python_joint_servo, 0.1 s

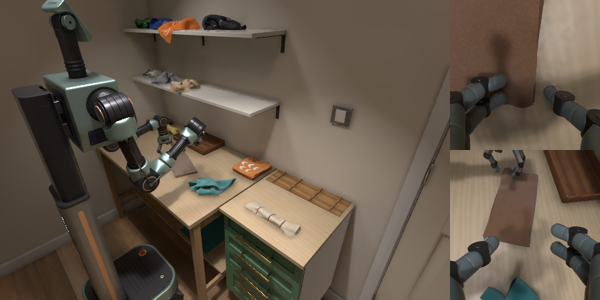R joints 5 -3 118 37 -102 20, 467 -81 201, 25 62 -74, 97 -16 18, 59, tips 0 -39 146, 12 37 147, -12 37 147. L joints 11 -2 89 2 -98 -19, 486 205 31, 3 -7 -100, -94 34 -5, 42, tips 0 30 146, 12 -29 147, -12 -29 146. Torso joints 779. Base. Camera -213 -1068 816, 60 64 -48, 72 -70 -3
right.servo_j([0.081, -0.053, 2.059, 0.637, -1.780, 0.347])
right.gripper.move(0.059)
right.move_thumb(0.000, -0.039, 0.146)
right.move_index(0.012, 0.037, 0.147)
right.move_middle(-0.012, 0.037, 0.147)
left.servo_j([0.196, -0.042, 1.550, 0.033, -1.715, -0.340])
left.gripper.move(0.042)
left.move_thumb(0.000, 0.030, 0.146)
left.move_index(0.012, -0.029, 0.147)
left.move_middle(-0.012, -0.029, 0.146)
torso.move(0.779)
base.move(0.000, 0.000, 0.000)

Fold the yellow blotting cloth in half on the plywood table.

right.move_middle(-0.012, 0.038, 0.147)
left.servo_j([0.203, -0.044, 1.628, 0.032, -1.797, -0.333])
